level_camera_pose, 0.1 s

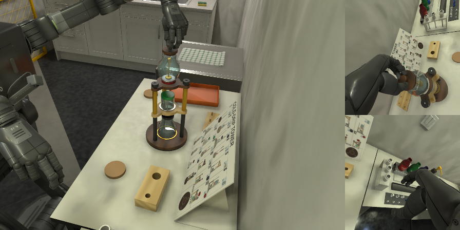R -273 461 373, 0 100 0, 83 0 -56, 69, tips 16 5 124, 21 90 125, 4 89 125, -10 40 66, -21 39 60. L 4 352 880, -5 100 7, -46 -8 88, 13, tips 14 -34 125, 23 -63 123, 5 -62 120, -10 -40 66, -21 -39 59. Base. Camera 803, 3 61 79, 100 -4 0
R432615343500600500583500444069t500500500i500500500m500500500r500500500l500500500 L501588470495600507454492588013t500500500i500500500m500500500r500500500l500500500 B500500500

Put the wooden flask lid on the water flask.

Rm500499501 L501588470495600507454491588000t501488497i499504499m500505498
